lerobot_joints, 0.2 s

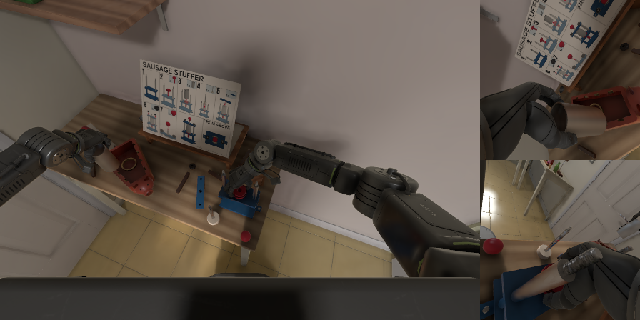R joints 47 21 -81 72 90 -56 -72, 430 3 114, -1 -1 -100, -33 94 0, 47, tips 13 10 104, 20 69 105, 5 69 105, -9 36 47, -18 35 43. L joints 7 69 -22 102 42 -46 6, 499 446 251, 10 35 -93, -95 31 2, 47, tips 13 -10 105, 21 -69 105, 5 -69 105, -9 -36 47, -19 -35 43. Torso joints 935. Base. Head 0 57. Camera 124 3 791, 54 0 -84, 0 -100 0
{"right_j1.pos": 47.4, "right_j2.pos": 20.6, "right_j3.pos": -80.5, "right_j4.pos": 72.0, "right_j5.pos": 90.5, "right_j6.pos": -55.7, "right_j7.pos": -72.2, "right_grip.pos": 58, "right_thumb_x.pos": 12.5, "right_thumb_y.pos": 9.7, "right_thumb_z.pos": 104.4, "right_index_x.pos": 20.0, "right_index_y.pos": 69.4, "right_index_z.pos": 105.3, "right_middle_x.pos": 5.2, "right_middle_y.pos": 69.3, "right_middle_z.pos": 105.2, "right_ring_x.pos": -8.9, "right_ring_y.pos": 35.7, "right_ring_z.pos": 47.2, "right_little_x.pos": -18.4, "right_little_y.pos": 34.8, "right_little_z.pos": 42.9, "left_j1.pos": 6.8, "left_j2.pos": 69.4, "left_j3.pos": -21.8, "left_j4.pos": 102.3, "left_j5.pos": 41.6, "left_j6.pos": -46.0, "left_j7.pos": 5.9, "left_grip.pos": 58, "left_thumb_x.pos": 13.3, "left_thumb_y.pos": -9.6, "left_thumb_z.pos": 104.7, "left_index_x.pos": 20.7, "left_index_y.pos": -68.9, "left_index_z.pos": 105.4, "left_middle_x.pos": 5.2, "left_middle_y.pos": -69.3, "left_middle_z.pos": 105.4, "left_ring_x.pos": -9.0, "left_ring_y.pos": -36.2, "left_ring_z.pos": 46.8, "left_little_x.pos": -18.6, "left_little_y.pos": -34.9, "left_little_z.pos": 42.5, "t1.pos": 934.8, "forward.pos": 0.0, "left.pos": 0.0, "turn_left.pos": 0.0, "pan.pos": 0.0, "tilt.pos": 57.2}

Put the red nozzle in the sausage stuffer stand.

{"right_j1.pos": 46.7, "right_j2.pos": 20.0, "right_j3.pos": -80.4, "right_j4.pos": 70.2, "right_j5.pos": 90.5, "right_j6.pos": -55.2, "right_j7.pos": -73.8, "right_grip.pos": 40, "right_thumb_x.pos": 13.8, "right_thumb_y.pos": 31.2, "right_thumb_z.pos": 100.6, "right_index_x.pos": 18.9, "right_index_y.pos": 58.9, "right_index_z.pos": 104.0, "right_middle_x.pos": 5.1, "right_middle_y.pos": 58.2, "right_middle_z.pos": 103.2, "right_ring_x.pos": -9.1, "right_ring_y.pos": 36.0, "right_ring_z.pos": 47.1, "right_little_x.pos": -18.1, "right_little_y.pos": 34.8, "right_little_z.pos": 42.9, "left_j1.pos": 6.7, "left_j2.pos": 69.6, "left_j3.pos": -21.7, "left_j4.pos": 102.6, "left_j5.pos": 41.6, "left_j6.pos": -46.1, "left_j7.pos": 6.0, "left_grip.pos": 40, "left_thumb_x.pos": 13.6, "left_thumb_y.pos": -34.6, "left_thumb_z.pos": 99.7, "left_index_x.pos": 18.4, "left_index_y.pos": -55.0, "left_index_z.pos": 103.4, "left_middle_x.pos": 5.0, "left_middle_y.pos": -56.4, "left_middle_z.pos": 102.3, "left_ring_x.pos": -9.1, "left_ring_y.pos": -36.4, "left_ring_z.pos": 46.7, "left_little_x.pos": -18.3, "left_little_y.pos": -34.9, "left_little_z.pos": 42.5, "t1.pos": 935.0, "forward.pos": 0.1, "left.pos": 0.0, "turn_left.pos": 0.0, "pan.pos": 0.0, "tilt.pos": 57.2}
